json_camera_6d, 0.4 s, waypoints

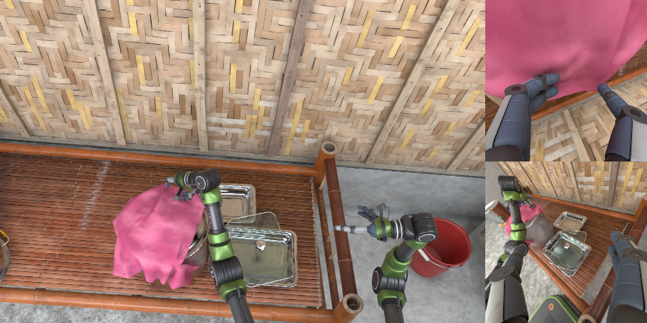R 371 198 1479, -70 -16 70, 71 -32 63, 126, tips 0 -75 146, 12 74 147, -12 74 147. L -251 125 1721, -30 43 85, -85 -52 -3, 60, tips 0 58 146, 12 -18 146, -12 -19 146. Camera 1783, 7 -59 -80
{"right": {"position": [0.371, 0.198, 1.479], "rotation": [-0.121, -0.935, -0.332, 0.706, -0.316, 0.633], "gripper": 0.126, "thumb": [0.000, -0.075, 0.146], "index": [0.012, 0.074, 0.147], "middle": [-0.012, 0.074, 0.147]}, "left": {"position": [-0.251, 0.125, 1.721], "rotation": [-0.435, 0.734, -0.522, -0.851, -0.525, -0.030], "gripper": 0.060, "thumb": [0.000, 0.058, 0.146], "index": [0.012, -0.018, 0.146], "middle": [-0.012, -0.019, 0.146]}}

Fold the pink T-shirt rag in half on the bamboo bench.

{"right": {"position": [0.371, 0.198, 1.479], "rotation": [-0.121, -0.935, -0.333, 0.706, -0.317, 0.633], "gripper": 0.126, "thumb": [0.000, -0.075, 0.146], "index": [0.012, 0.074, 0.147], "middle": [-0.012, 0.074, 0.147]}, "left": {"position": [-0.243, 0.131, 1.721], "rotation": [-0.433, 0.733, -0.524, -0.859, -0.513, -0.007], "gripper": 0.060, "thumb": [0.000, 0.058, 0.146], "index": [0.012, -0.018, 0.146], "middle": [-0.012, -0.020, 0.147]}}
